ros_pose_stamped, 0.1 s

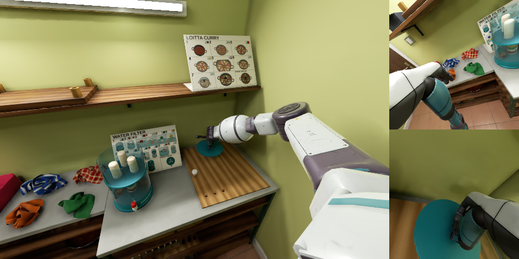R 786 -627 77, 8 -7 -99, 71 -70 10, 0, tips 24 51 132, 27 73 135, 9 56 79. L 551 371 287, 0 0 -100, -100 0 0, 119, tips 21 13 152, 30 -130 154, 6 -130 154. Base. Head -33 31. Camera 119 -50 762, 72 -47 -52, -55 -84 0
right_pose: {position: {x: 0.7863, y: -0.6266, z: 0.0774}, orientation: {x: 0.921, y: 0.386, z: 0.022, w: 0.045}}
right_gripper: {position: 0.0000}
right_thumb: {thumb_x: 0.0240, thumb_y: 0.0508, thumb_z: 0.1322}
right_index: {index_x: 0.0268, index_y: 0.0731, index_z: 0.1348}
right_middle: {middle_x: 0.0087, middle_y: 0.0559, middle_z: 0.0791}
left_pose: {position: {x: 0.5508, y: 0.3711, z: 0.2871}, orientation: {x: 0.707, y: -0.707, z: 0.000, w: 0.000}}
left_gripper: {position: 0.1190}
left_thumb: {thumb_x: 0.0214, thumb_y: 0.0135, thumb_z: 0.1519}
left_index: {index_x: 0.0299, index_y: -0.1296, index_z: 0.1536}
left_middle: {middle_x: 0.0057, middle_y: -0.1301, middle_z: 0.1545}
base: {forward: 0.0000, left: 0.0000, turn_left: 0.000}
head: {pan: -0.578, tilt: 0.542}

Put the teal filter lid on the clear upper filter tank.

right_pose: {position: {x: 0.7843, y: -0.6061, z: 0.1193}, orientation: {x: 0.917, y: 0.396, z: 0.019, w: 0.044}}
right_gripper: {position: 0.0001}
right_thumb: {thumb_x: 0.0265, thumb_y: 0.0631, thumb_z: 0.1253}
right_index: {index_x: 0.0292, index_y: 0.0600, index_z: 0.1277}
right_middle: {middle_x: 0.0087, middle_y: 0.0560, middle_z: 0.0791}
left_pose: {position: {x: 0.5501, y: 0.3717, z: 0.2863}, orientation: {x: 0.707, y: -0.707, z: 0.000, w: 0.001}}
base: {forward: 0.0001, left: -0.0002, turn_left: 0.000}
